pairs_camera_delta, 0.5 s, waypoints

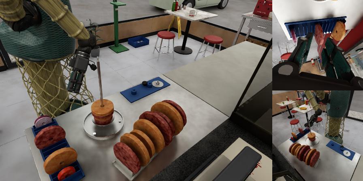R -296 -12 834, -28 96 -1, 45 12 -88, 32. Camera 744, 5 -79 -60

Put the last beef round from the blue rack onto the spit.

position x=-43 y=+89 z=-67 rotation rx=+22.5 ry=-10.1 rz=+3.0
